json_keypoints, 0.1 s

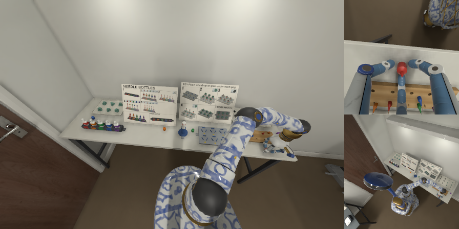R 234 -554 799, 1 2 -100, 67 74 2, 35, tips 0 -26 147, 22 12 146, -22 13 146. Base. Camera 18 135 1508, 67 -14 -73, -20 -98 0
{"arm": {"points": [232.5, -555.5, 918.6, 215.2, -574.0, 798.1, 251.8, -533.3, 799.0], "thumb": [0.0, -25.6, 146.6], "index": [22.1, 12.5, 146.2], "middle": [-21.7, 12.6, 146.4]}, "base": [0.0, 0.0, 0.000]}

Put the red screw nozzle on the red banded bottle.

{"arm": {"points": [232.6, -555.5, 918.7, 218.4, -570.6, 798.4, 248.8, -536.8, 799.1], "thumb": [0.0, -20.7, 146.6], "index": [18.1, 10.5, 146.2], "middle": [-17.8, 10.6, 146.4]}, "base": [-0.2, -0.2, 0.000]}
